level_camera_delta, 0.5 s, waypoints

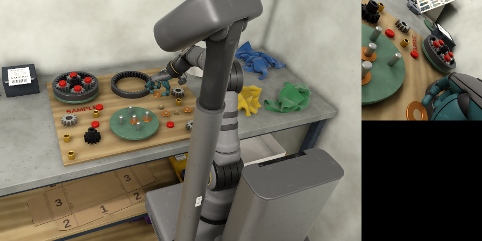R -18 733 1037, -2 100 1, -98 -2 21, 18, tips 14 18 91, 14 59 92, 5 37 53. Base. Camera 814, 6 63 77, 100 -10 0

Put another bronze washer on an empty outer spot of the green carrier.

R412485440500475500485t500505498i501493497m500500500 B500500500
